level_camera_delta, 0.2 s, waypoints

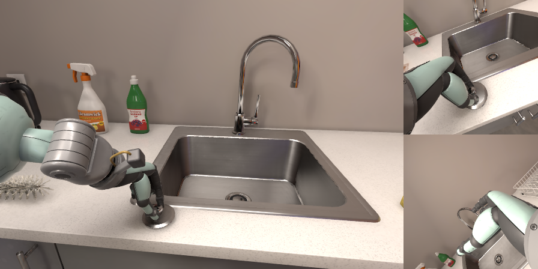R 249 -97 243, -68 16 72, 72 -6 69, 60, tips 15 -5 124, 15 98 125, 6 44 74, -10 40 66. L -90 309 360, 30 95 -3, -10 0 -100, 8, tips 16 -29 124, 16 -61 125, 6 -45 63, -10 -42 56. Camera 1243, 0 38 93, 100 0 0

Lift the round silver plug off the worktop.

R440560520489483473478t500514500i500487500m500500501r500500500 L490450500500500500508t500507500i499492500m500500501r500500502
